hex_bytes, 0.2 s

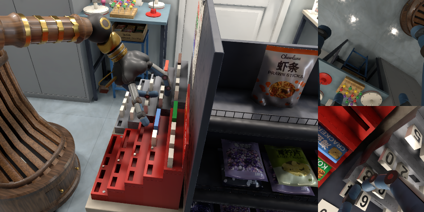R 3 501 676, 60 80 -7, 11 0 99, 195, tips 0 -142 158, -11 0 160, 0 140 160, -45 0 179. L -192 262 1462, 0 100 0, -29 0 -96, 195, tips 0 110 179, 110 0 179, 0 -110 179, -110 0 179. Camera 665, 2 62 78, 100 -4 0

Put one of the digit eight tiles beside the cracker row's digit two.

8478008968008008000008008008008008008008008008008008008008048057FF800800800000800800800800800800800800800800800800
